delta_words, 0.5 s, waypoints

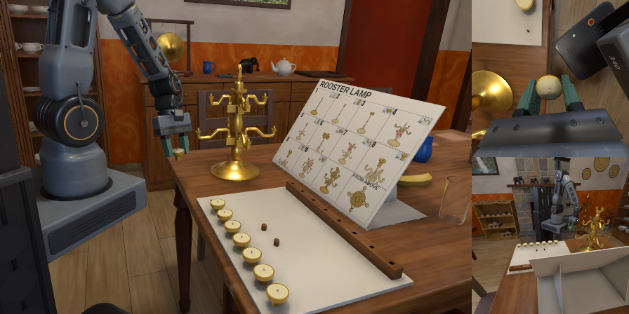R -155 322 901, 20 95 -26, -83 2 -56, 38. Base. Camera 1211, 1 35 94, 100 -4 0

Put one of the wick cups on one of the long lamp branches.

R right 13 up 58 away 100 ccw 10 close 10 B500500500
